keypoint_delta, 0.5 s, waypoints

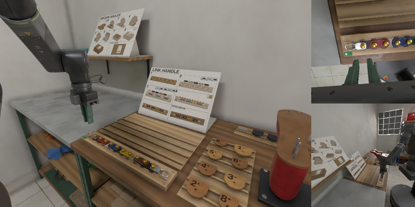R -271 265 541, 0 100 1, 81 0 -58, 17. Base. Camera 381, 0 35 94, 100 1 0

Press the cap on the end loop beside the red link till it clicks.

R473460463425501552572501445 B500500500
